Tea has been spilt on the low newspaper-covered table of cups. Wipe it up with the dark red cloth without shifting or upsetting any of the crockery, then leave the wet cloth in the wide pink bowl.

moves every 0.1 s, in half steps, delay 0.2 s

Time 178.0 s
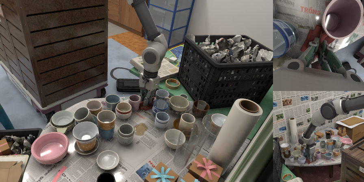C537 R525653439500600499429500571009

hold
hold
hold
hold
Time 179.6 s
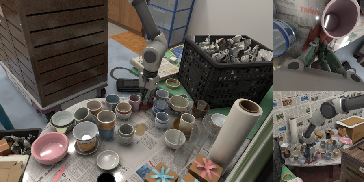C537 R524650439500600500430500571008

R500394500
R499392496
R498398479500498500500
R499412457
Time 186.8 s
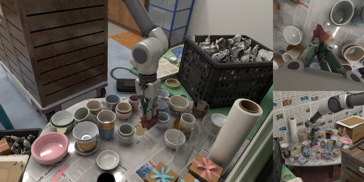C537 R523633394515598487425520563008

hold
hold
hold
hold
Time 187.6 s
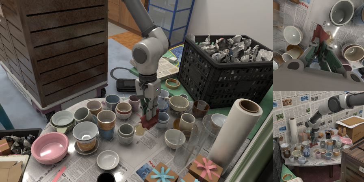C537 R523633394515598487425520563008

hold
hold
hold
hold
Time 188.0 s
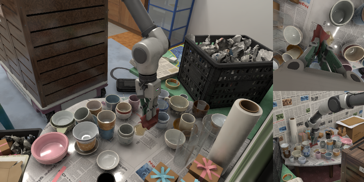C537 R523633394515598487425520563008

hold
hold
hold
hold
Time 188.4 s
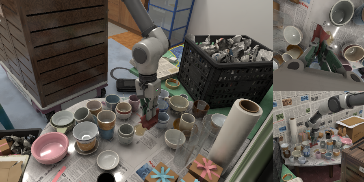C537 R523633394515598487425520563008

hold
hold
hold
hold
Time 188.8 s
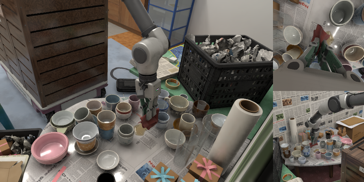C537 R523633394515598487425520563008

R498520500497500495500
R497544497493500492500
R494558499492500490500
R498554498490500490500
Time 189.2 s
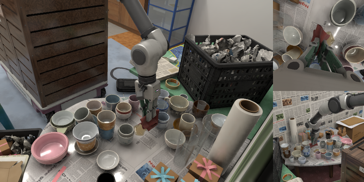C537 R523637394518597485426523563008

R497550503490500490500
R498546510492500490500
R496532509
R488520508
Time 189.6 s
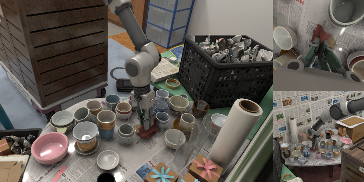C537 R522648394524595480427531562008

R474506515506500509500
R460502526514500519500
R458500536520500523500
R461500539520500523500
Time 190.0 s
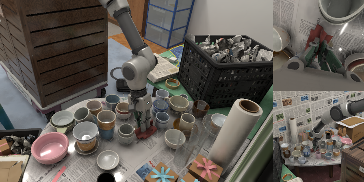C537 R518652398519597484426525563008

R474498535515500517500
R488496528510498512500
R503498517503498503500
R515502507497500495500
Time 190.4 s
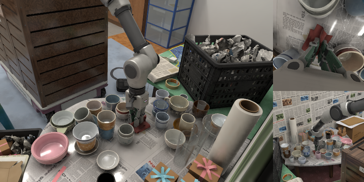C537 R513652404507600494424510564008

R528500492490500488500
R539500480486500481500
R539498471482500478500
R532496466482500478500
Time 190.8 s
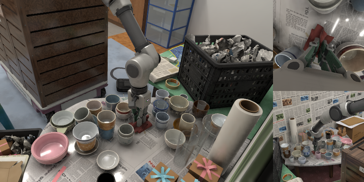C537 R517652403513599489425517564008

R519496469487500483500
R505496475490500490500
R494496480
R482498490500500502500
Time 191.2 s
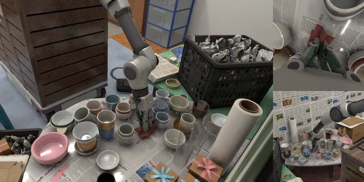C537 R522652396526594479428533561008

R468498505510500512500
R459498522516500520500
R454500531518500522500
R458500536518500520500
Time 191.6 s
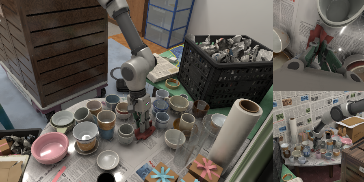C537 R517652396519597484426525563008

R471496533515500517500
R486494526510500512500
R503498515503500503500
R515502505497500495500
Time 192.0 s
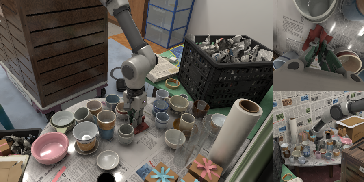C537 R511652402508600493424510564008

R527500489490500488500
R536498475483500482500
R539496463480500477500
R535496460481500475500
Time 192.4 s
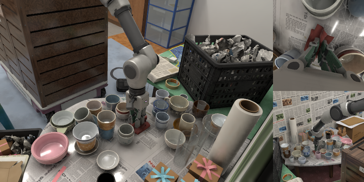C537 R516652400515598487425519564008

R522496464484500480500
R509496469486500487500
R494496482495500495500
R478498497503500505500
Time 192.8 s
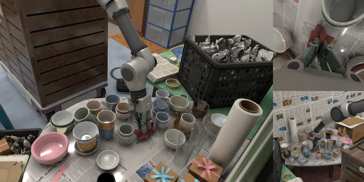C537 R521652393527593476429536560008

R468498516511500515500
R463498531518500520500
R456500534520500523500
R453500529518500522500
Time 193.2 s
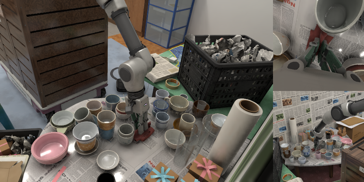C537 R515652395519597483426526563008

R464496525515500517500
R483494521510500510500
R501498513503500503500
R514502503497500497500
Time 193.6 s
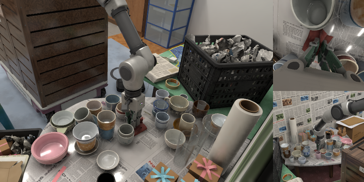C537 R509652400508599493424510564008

R527500489488500487500
R538498475484500480500
R540496466480498477500
R535496462480498477500
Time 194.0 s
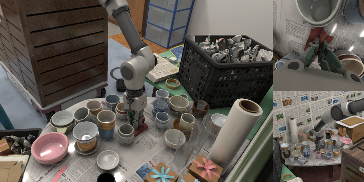C537 R514652397515598487425520564008

R524494464482500480500
R510496471487500485500
R495496485495500495500
R482498500505500505500
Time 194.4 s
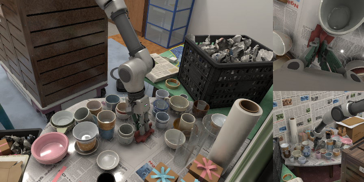C537 R519652390528593476429537560008

R476498526513500515500
R474498544518500520500
R463500539518500522500
R450500522516500522500
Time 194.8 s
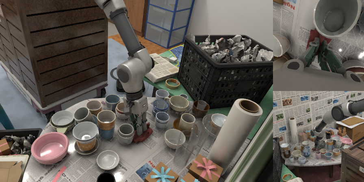C537 R515652394520597483426526562008

R461500510511500515500
hold
hold
hold
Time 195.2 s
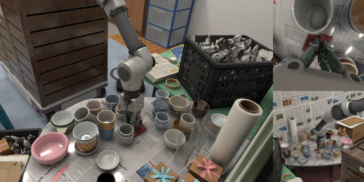C537 R508652397510599491424514564008

R497500503
R496498507502500502500
R495494515505500505500
R500496518
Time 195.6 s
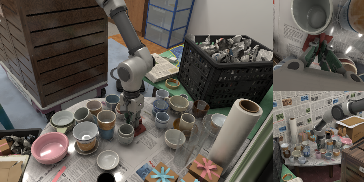C537 R508652397509599491424513564008

R512500513500500498500
R525502499494500491500
R536500483487500485500
R541496472482500480500
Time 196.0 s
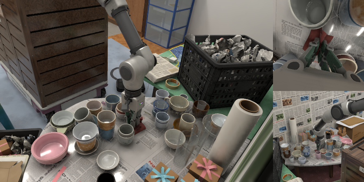C537 R510652399510599491424514564008

R540496466481500475500
R532496464480500477500
R521496470483500482500
R507496479
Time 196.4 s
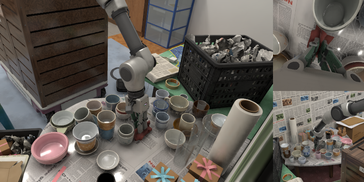C537 R518652393524595479428532561008

R489496494500500500500
R479498514508500510500
R474500535517500518500
R468500544520500523500
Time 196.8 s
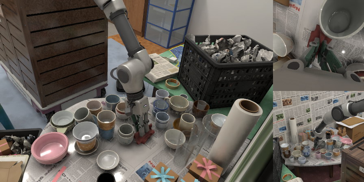C537 R517652391525594478428533561008

R458498536520500523500
R459498528516500520500
R476494526513500515500
R497496524
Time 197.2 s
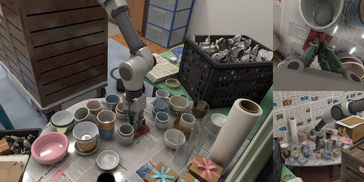C537 R511652398512599489425516564008

R511500517500500500500
R526502502493500492500
R539500488487500485500
R544498477482500478500
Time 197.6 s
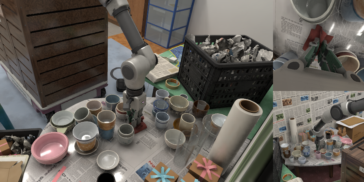C537 R512652401510599491424513564008

R544496468481498475500
R533496468482498478500
R522496472485500483500
R508496481
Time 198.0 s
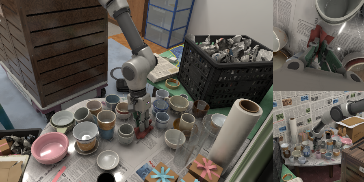C537 R520652395524595480427532561008

R491496494500500500500
R485480501505500507500
R489452504508500510500
R498422502510500510500
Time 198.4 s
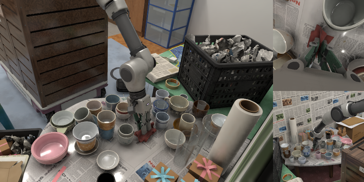C537 R520651393525594478428533561008

R500406500512500513500
R498400500511500515500
R494398499511500515500
R481406486510500512500
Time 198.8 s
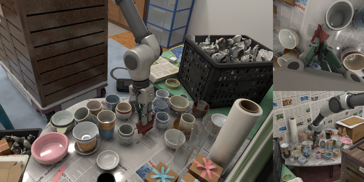C537 R519634393517597485426522563008

R460424467508500510500
R444444453
R437460448
R450474459
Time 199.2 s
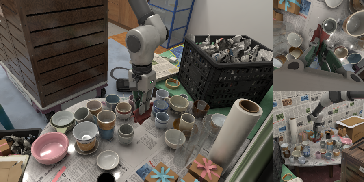C537 R512618387511599491424514564008

R476486480
hold
hold
hold
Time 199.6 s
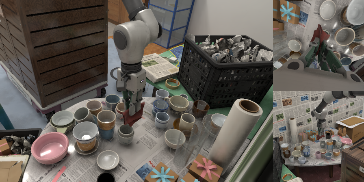C537 R506615382511599491424514564008

hold
hold
hold
R497504532505504505500
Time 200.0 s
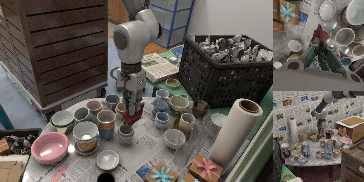C537 R505616381511599491424514564008

R497516563510508510500
R499534580510510512500
R498552577508510510500
R497572554505508505500
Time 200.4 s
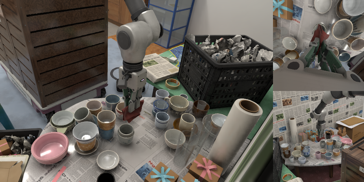C537 R505620392504600496427506568008

R497586526500504500500
R498590508497502495500
R502584502495500493500
R500566500
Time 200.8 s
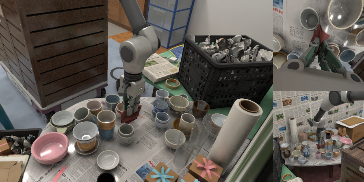C537 R505638399503600497430504571008

R500546500
R503528495497500497500
R506520493
R505514495497500497500
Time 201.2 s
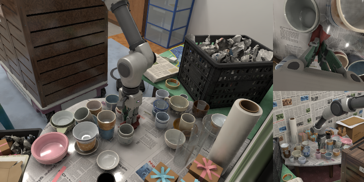C537 R505649399505600496430507571008

R503510497497500495500
R507504495495500495500
R511502496495500495500
R515500497495498493500
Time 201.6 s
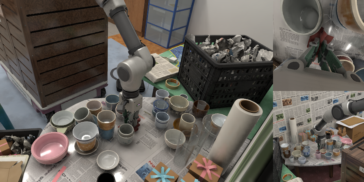C537 R506652397508599493430510571008

R517500497495498493500
R520498500495500493500
R522492505
R515462505500500500500
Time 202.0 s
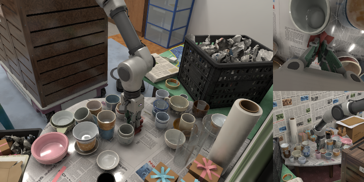C537 R509652397511599490430515570008

R506426501505500507500
R500396500510500512500
R496388499513500515500
R486386491512500513500
